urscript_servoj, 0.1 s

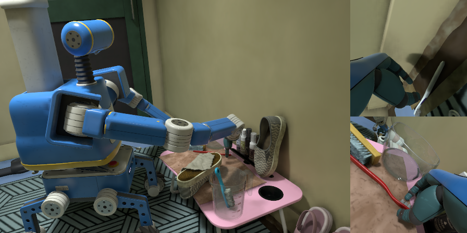R joints 75 18 -75 52 108 -50 -40, 626 106 273, -9 2 -100, 22 97 0, 13, tips 15 27 124, 16 67 125, 6 43 74. L joints 8 67 -47 63 16 -43 67, 377 717 62, -31 39 -87, -79 -62 0, 12, tips 15 -28 124, 15 -66 125, 6 -44 74. Torso joints 17. Base. Camera 428 -1040 918, -3 93 -36, 100 1 -7
servoj([1.3093, 0.3066, -1.3170, 0.8989, 1.8910, -0.8747, -0.6975]) # right
rq_move(221) # right
set_thumb([0.015, 0.027, 0.124]) # right
set_index([0.016, 0.067, 0.125]) # right
set_middle([0.006, 0.043, 0.074]) # right
servoj([0.1446, 1.1760, -0.8188, 1.0936, 0.2862, -0.7438, 1.1767]) # left
rq_move(223) # left
set_thumb([0.015, -0.028, 0.124]) # left
set_index([0.015, -0.066, 0.125]) # left
set_middle([0.006, -0.044, 0.074]) # left
set_torso([0.017])
set_base([0.000, 0.000, 0.0000])

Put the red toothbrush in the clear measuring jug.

servoj([1.3058, 0.3016, -1.3158, 0.8903, 1.8898, -0.8735, -0.7033]) # right
rq_move(208) # right
set_thumb([0.015, 0.024, 0.125]) # right
set_index([0.016, 0.070, 0.125]) # right
set_middle([0.006, 0.043, 0.075]) # right
set_index([0.015, -0.066, 0.126]) # left
set_middle([0.006, -0.043, 0.074]) # left
set_base([0.000, 0.000, -0.0002])
